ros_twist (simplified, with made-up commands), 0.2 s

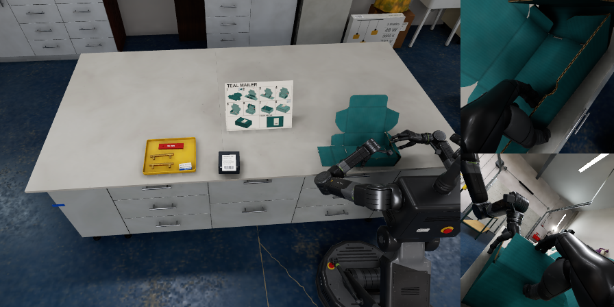R 508 -120 105, 4 77 -64, 2 64 77, 72, tips 15 11 126, 24 96 126, 6 99 125, -10 41 60, -21 40 55. L 456 62 21, -14 4 -99, -93 33 15, 47, tips 15 -15 125, 23 -77 125, 6 -77 125, -10 -41 64, -22 -39 59. Base. Camera -690 865 1466, 65 -2 -76, -3 -100 0

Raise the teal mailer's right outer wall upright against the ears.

right_twist: {linear: {x: 0.001, y: -0.007, z: -0.002}, angular: {x: 0.00, y: 0.00, z: 0.00}}
right_gripper: {position: 0.057}
right_thumb: {thumb_x: 0.000, thumb_y: 0.012, thumb_z: -0.004}
right_index: {index_x: 0.000, index_y: -0.005, index_z: 0.000}
right_middle: {middle_x: 0.000, middle_y: -0.009, middle_z: 0.000}
right_ring: {ring_x: 0.000, ring_y: 0.000, ring_z: 0.000}
right_little: {little_x: 0.000, little_y: 0.000, little_z: 0.000}
left_twist: {linear: {x: 0.000, y: 0.000, z: 0.000}, angular: {x: 0.00, y: 0.00, z: 0.00}}
left_gripper: {position: 0.045}
left_thumb: {thumb_x: 0.000, thumb_y: 0.000, thumb_z: 0.000}
left_index: {index_x: 0.000, index_y: 0.000, index_z: 0.000}
left_middle: {middle_x: 0.000, middle_y: 0.000, middle_z: 0.000}
left_ring: {ring_x: 0.000, ring_y: 0.000, ring_z: 0.000}
left_little: {little_x: 0.000, little_y: 0.000, little_z: 0.000}
cmd_vel: {linear: {x: 0.000, y: 0.000}, angular: {z: 0.00}}
